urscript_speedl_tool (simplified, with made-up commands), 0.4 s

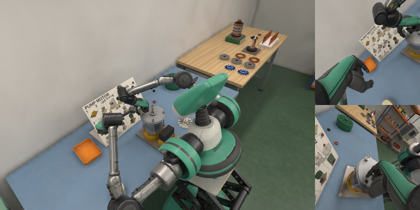R -120 847 889, 0 100 -1, 86 0 50, 14, tips 15 26 124, 15 67 125, 6 43 74, -10 40 66, -22 39 59. L -237 725 610, 1 100 0, 63 -1 -78, 14, tips 15 -27 124, 15 -68 126, 6 -44 74, -10 -40 66, -21 -40 59. Base. Camera 1056, -2 66 75, 100 3 0

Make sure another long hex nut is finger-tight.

right: speedl(in_tool([0.000, 0.002, -0.006, 0.00, 0.00, -0.66]), a=5)
right: rq_move(218)
right: set_thumb([0.000, 0.000, 0.000])
right: set_index([0.000, 0.000, 0.000])
right: set_middle([0.000, 0.000, 0.000])
right: set_ring([0.000, 0.000, 0.000])
right: set_little([0.000, 0.000, 0.000])
left: speedl(in_tool([0.000, 0.000, 0.000, 0.00, 0.00, 0.00]), a=5)
left: rq_move(217)
left: set_thumb([0.000, 0.000, 0.000])
left: set_index([0.000, 0.000, 0.000])
left: set_middle([0.000, 0.000, 0.000])
left: set_ring([0.000, 0.000, 0.000])
left: set_little([0.000, 0.000, 0.000])
set_base([0.000, 0.000, 0.000])
